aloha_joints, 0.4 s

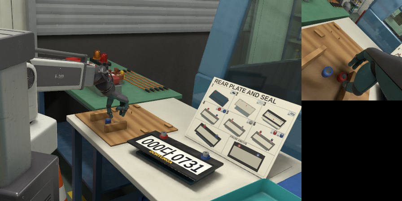R joints 7 76 68 -25 -46 44, 674 -120 873, 0 0 -100, 79 -62 0, 41, tips 15 19 122, 24 75 123, 7 76 123, -9 32 78, -18 32 70. Torso joints 703. Base. Camera -648 -539 1444, 92 19 -34, 22 -97 8
[0.120, 1.331, 0.068, -0.444, -0.810, 0.769, 0.44, 0.015, 0.019, 0.122, 0.024, 0.075, 0.123, 0.007, 0.076, 0.123, -0.009, 0.032, 0.078, -0.018, 0.032, 0.070, 0.703, 0.000, 0.000, 0.000]

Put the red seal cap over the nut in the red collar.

[0.122, 1.315, 0.069, -0.450, -0.795, 0.776, 0.44, 0.014, 0.020, 0.122, 0.024, 0.075, 0.123, 0.007, 0.077, 0.123, -0.009, 0.031, 0.077, -0.018, 0.033, 0.071, 0.703, 0.000, 0.000, 0.000]
